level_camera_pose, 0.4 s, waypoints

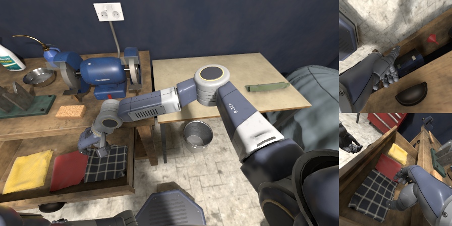R -286 527 206, -3 100 -1, -99 -3 -15, 62, tips 15 9 124, 21 85 125, 4 85 125, -12 86 122, -28 88 109. L -446 687 -11, -23 0 97, 0 -100 0, 0, tips 64 -96 80, 20 -33 103, 5 -36 101, -8 -31 95, -22 -29 72. Base. Head -8 53. Camera 1401, 0 80 60, 100 0 0
R428632301497600499401497485062t500500500i500500500m500500500r500500500l500500500 L388672247477500597500400500000t500500500i500500500m500500500r500500500l500500500 B500500500 E500500

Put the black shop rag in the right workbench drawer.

R405655298487599498402487485064t500499500m500501500r500501500 L388672247477499597500400499000
